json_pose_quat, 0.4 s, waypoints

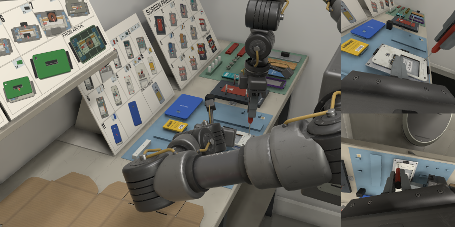R 363 -260 99, 0 0 -100, -41 91 0, 14. L 439 -209 34, 19 -88 -42, -98 -21 0, 0. Base. Camera 18 1048 823, 36 -79 -49, -90 -43 4
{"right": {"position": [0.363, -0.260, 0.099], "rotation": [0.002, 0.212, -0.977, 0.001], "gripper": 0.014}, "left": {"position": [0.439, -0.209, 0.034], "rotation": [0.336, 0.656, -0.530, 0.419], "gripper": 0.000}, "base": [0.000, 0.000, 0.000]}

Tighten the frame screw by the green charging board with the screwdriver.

{"right": {"position": [0.364, -0.260, 0.103], "rotation": [0.000, 0.417, -0.909, -0.001], "gripper": 0.000}, "left": {"position": [0.440, -0.208, 0.028], "rotation": [0.331, 0.660, -0.533, 0.413]}}
